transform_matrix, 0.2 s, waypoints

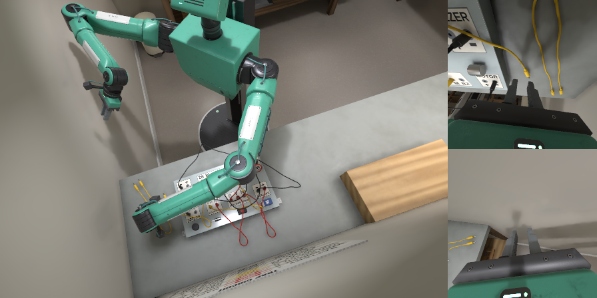R 536 -303 211, 65 -27 -71, -39 -92 0, 22. L 699 114 72, -35 -30 -89, 64 -77 0, 22. Base. Camera 650 506 1033, -28 -28 -92, -54 84 -10
right matrix: 0.656 -0.388 0.648 0.536 -0.275 -0.922 -0.273 -0.303 0.703 0.001 -0.711 0.211; gripper: 0.022
left matrix: 0.682 0.641 -0.352 0.699 0.569 -0.767 -0.295 0.114 -0.459 0.001 -0.888 0.072; gripper: 0.022
base: 0.000 0.000 0.000

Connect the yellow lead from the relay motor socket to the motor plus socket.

right matrix: 0.654 -0.390 0.648 0.536 -0.276 -0.921 -0.276 -0.303 0.704 0.002 -0.710 0.211
left matrix: 0.651 0.687 -0.321 0.697 0.616 -0.726 -0.305 0.111 -0.443 0.001 -0.897 0.072
